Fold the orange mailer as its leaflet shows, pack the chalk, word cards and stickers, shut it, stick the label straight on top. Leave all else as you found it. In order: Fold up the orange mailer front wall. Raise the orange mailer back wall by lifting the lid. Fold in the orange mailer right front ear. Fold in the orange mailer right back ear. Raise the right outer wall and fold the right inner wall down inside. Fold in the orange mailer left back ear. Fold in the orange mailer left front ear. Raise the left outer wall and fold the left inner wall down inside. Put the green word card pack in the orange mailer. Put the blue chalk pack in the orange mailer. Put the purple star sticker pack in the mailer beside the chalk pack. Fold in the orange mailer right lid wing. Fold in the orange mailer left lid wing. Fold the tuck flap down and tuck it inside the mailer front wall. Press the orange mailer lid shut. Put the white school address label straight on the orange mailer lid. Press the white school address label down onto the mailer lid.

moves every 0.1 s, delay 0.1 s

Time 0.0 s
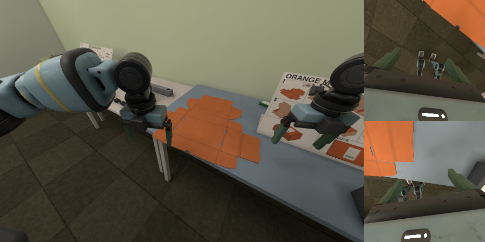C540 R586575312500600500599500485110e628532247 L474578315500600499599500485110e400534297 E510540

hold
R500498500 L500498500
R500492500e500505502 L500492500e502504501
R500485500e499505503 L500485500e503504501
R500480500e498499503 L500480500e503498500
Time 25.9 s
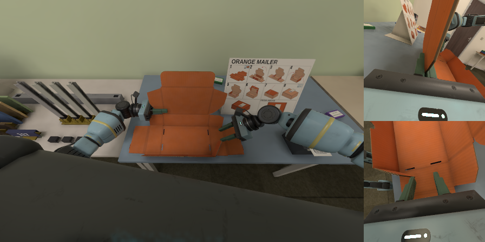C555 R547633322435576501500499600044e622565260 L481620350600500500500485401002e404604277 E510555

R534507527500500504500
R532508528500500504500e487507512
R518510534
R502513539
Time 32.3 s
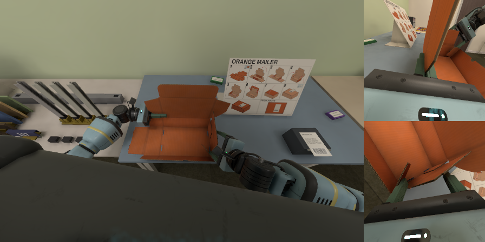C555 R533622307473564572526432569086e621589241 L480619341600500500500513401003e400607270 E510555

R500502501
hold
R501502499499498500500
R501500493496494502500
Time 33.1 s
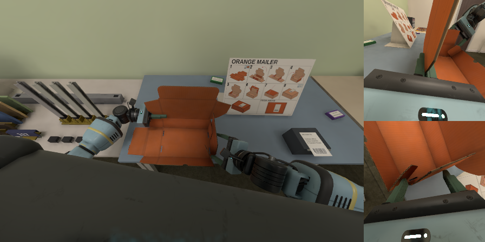C555 R534622302460567563519439577086e626583238 L481619341600500499499513401003e400607269 E510555

R505504487500484502504
R505506486501484501500
R504505488501488501504
R500505491501500501500
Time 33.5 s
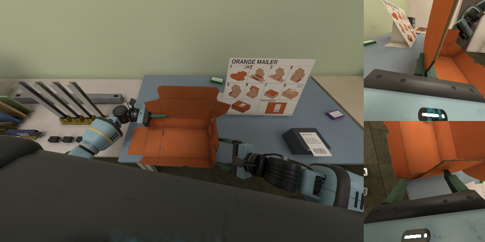C555 R536623296445565552502439579095e633574233 L481619341600500500500513401003e400607269 E510555

R495505495502511500504
R493505496501516500500
R493504498501517500500
R493502501501517500500
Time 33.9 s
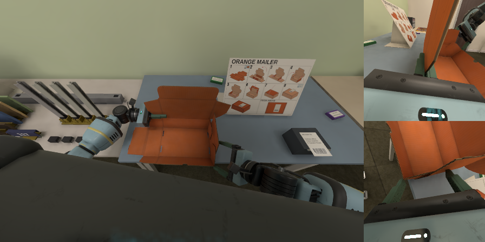C555 R534625294453564561514438577099e631580229 L481619341600500500500513401003e400607269 E510555

R494501503500517500503e480527507
R494500504499517500500e478526509
R494499506500515499494e477524511
R497496514502510497500
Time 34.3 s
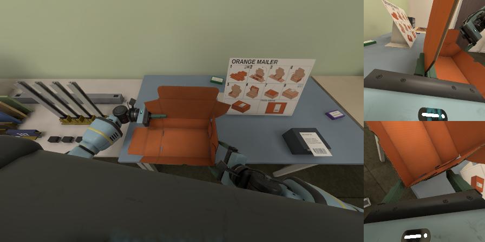C555 R532626295469565570533438571102e623592231 L481619341600500500500513401003e400607269 E510555

R500494522503504494491
R501491525503498494500
R501492521502495495500
R501495513
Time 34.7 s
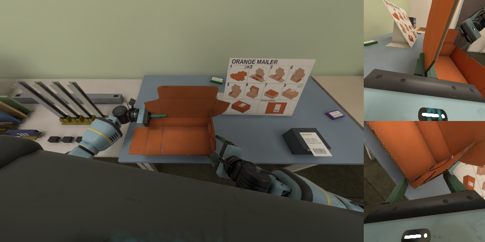C555 R532623303477564573530433568088e618595237 L480620341600500501501514401003e400607269 E510555

R500498505501499499500
hold
hold
R500501503500493500494
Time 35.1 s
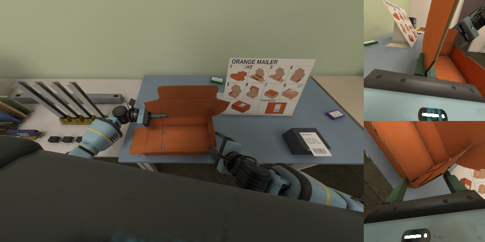C555 R532622305476564573528432568088e618594240 L480620341600500501501514401002e400607269 E510555

R500501506501486499500
R501501507501484499500
R501502506500484499497
R498503504499481498500
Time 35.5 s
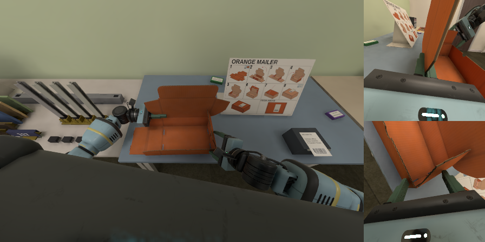C555 R532623307464563568514431571080e622588239 L480620341600500502502514401003e399607269 E510555

R495504502497478497495
R493505501494477497500e508469520
R493505501491478496497
R493506501489481493500
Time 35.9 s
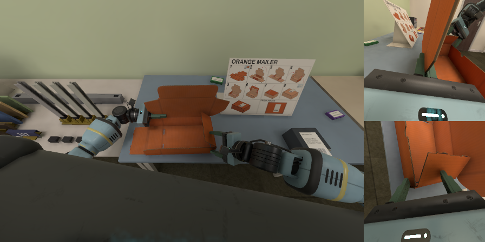C555 R530624308448569550489436576074e627577244 L480620341600500502502514401003e399607269 E510555

R494507501487484490496
R494509500485486487500
R495510500484489486497
R496511500483493484500
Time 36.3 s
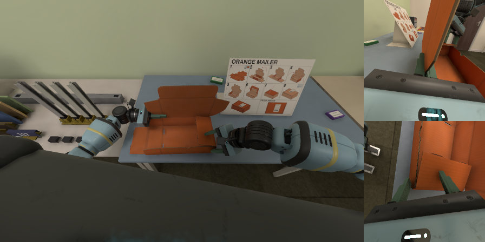C555 R528627308452584524463455581068e623567258 L480620341600501502502514401003e399607269 E510555

R497513499482497483496
R499515499481502485500
R501514499481504487512
R506511497488498486500
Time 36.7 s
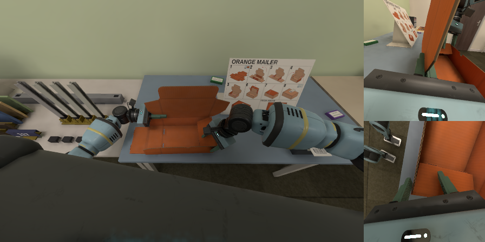C555 R527631308471596500455487588065e612563271 L481620341600501502501514401003e399607269 E510555

R510508496497490484508
R511505498503484485500
R511502502506480488500e490488510
R509501505507479489500 L499500500
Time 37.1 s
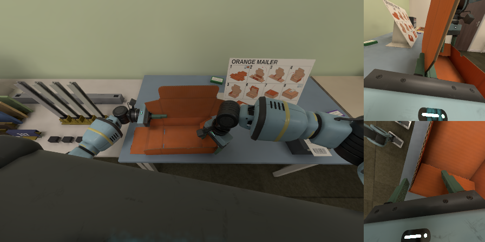C555 R531633308491599495439499580080e604561278 L481620341600500501501514401003e400607269 E510555

R507500507509479490497
R505500509510479491500
R504501511511480492493
R502501513511480492500
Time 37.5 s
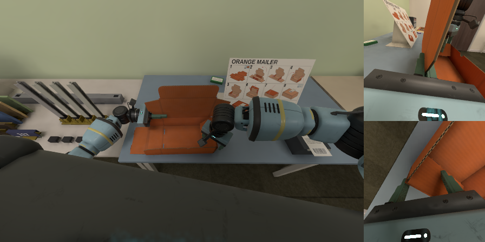C555 R533633311505600508417499556072e601556281 L481620341600500501501514401003e400607269 E510555

R501501514512480493487
R499501515512480494500
R498502515512480495491
R497502515512479497500e501495500
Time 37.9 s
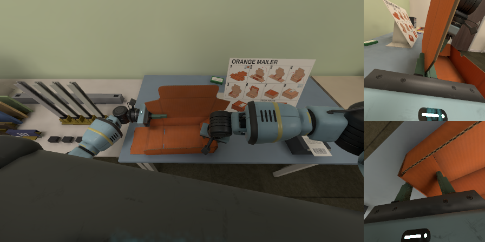C555 R533634317508596528404500528052e599554283 L481620341600500502502514401003e400607269 E510555

R497503513510479498490e503495499
R497511514506484496488
R498518516503491493490
R501516512502499491496
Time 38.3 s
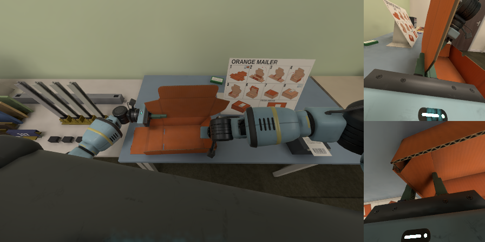C555 R532637323504591541400504502034e599553283 L480620342600501502502514401003e399607269 E510555

R503510505501503491490
R506505500500503494490
R506502499500501499466
R503501500500499504500
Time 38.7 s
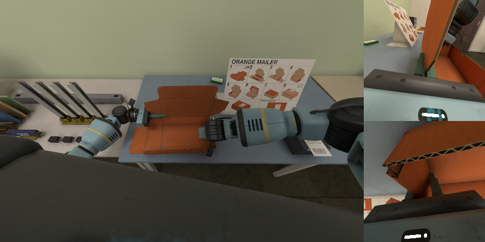C555 R534640325513590542401513503026e594555285 L480620341600500502502514401003e399607269 E510555

R501500500499498507500
R499500500499497508500
R500500501500498506500
R500500501500500502500
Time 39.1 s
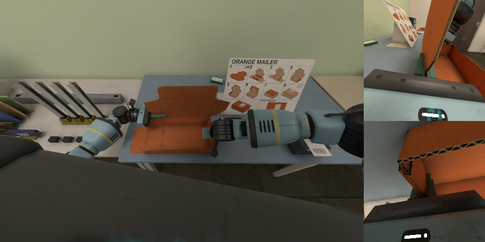C555 R534640325499591542400500497009e600555282 L481620341600500501501514401003e400607269 E510555

hold
hold
hold
R501506500499501500507
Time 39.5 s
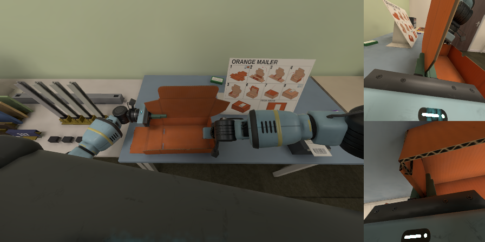C555 R534640325498590543400500497009e601555281 L481620341600500501501514401003e400607269 E510555

R501513500
R501516500
R501518500500501499507
R501517500
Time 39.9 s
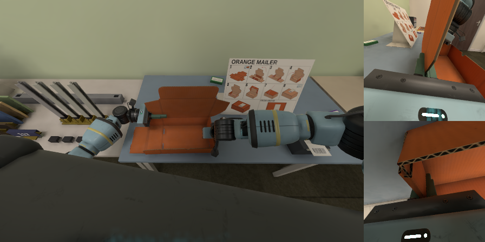C555 R534641326498591541400499497010e601556282 L481620342600501502501514401003e400607269 E510555

hold
hold
hold
hold
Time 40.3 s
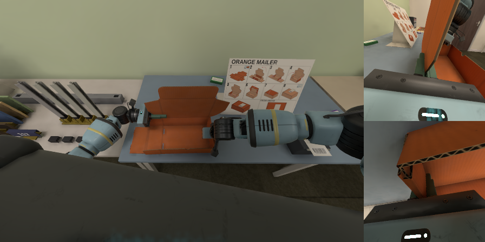C555 R534642325498592539400499497010e600556282 L480620341600500502501514401003e400608269 E510555

R501505502504501499511
R501499502
R500498506504500500500
R500501509503500499500
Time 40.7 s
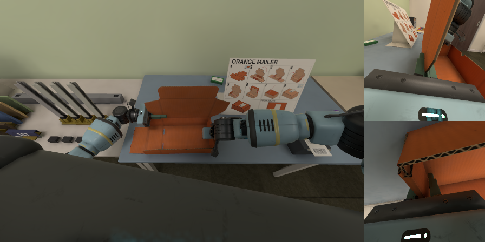C555 R534641325499592540400500497021e600556281 L481620341600500501501514401003e400607268 E510555

R502507508502503494500
R504511505502505489500
R503513502502505490500
R501514502502504493500
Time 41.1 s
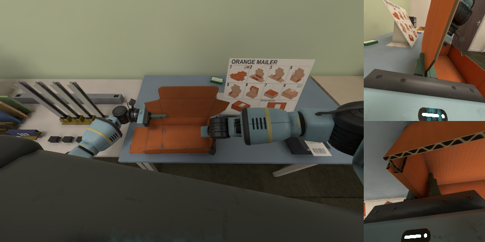C555 R535642328508591541400509500021e597556284 L480620341600501502501514401003e399607269 E510555

R501517502503504494500
R501518502504504494500
hold
hold
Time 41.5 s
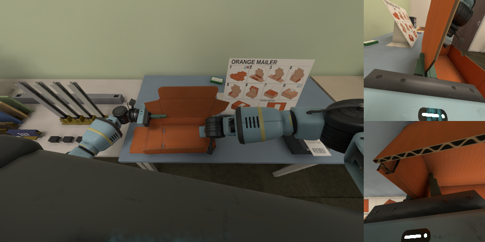C555 R535642328514591539401515501022e593556286 L480620342600500502502514401003e400607269 E510555

hold
hold
R498507502504499507500 L502499500500502500527
R495498502504496515490 L500499500499501501540
R498496502505496512478e520498490 L490502501495499509540
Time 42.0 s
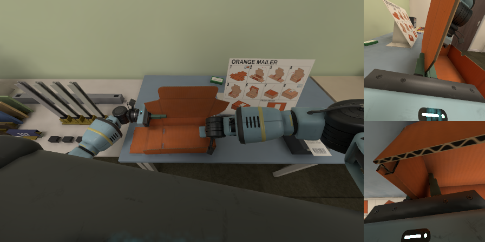C555 R534642327509592538401510500022e595556285 L481620341600500501501514401003e400607269 E510555

R500499501 L479505503492498519500
L472509502491497524500
L472515500492497525500
L476521497495498525500e473472505
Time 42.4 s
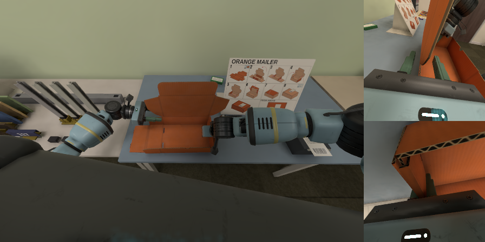C555 R534641328498591541400500496009e600555282 L473622342597523503502505400043e389600269 E510555

L478524496497499526500
L478527494498499526500
L480526491500499525500
L489520476504500518500
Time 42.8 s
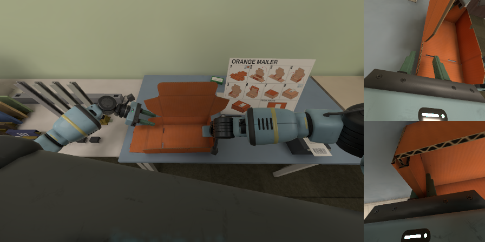C555 R533641327498591541400500496009e600555282 L463631340582558503504500400043e380589272 E510555

L501512462508500510500
L515507460509500504500
L527504469509500501500
L536503482509500500500
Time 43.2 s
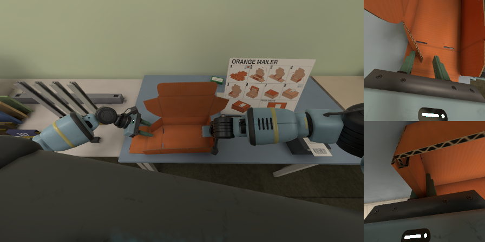C555 R533641328498591541400500495009e600555282 L462637327570571510504510401044e372585265 E510555

L540502494509500500500
L539501509509500500500
L536502520509500500500
L527502531509500500500
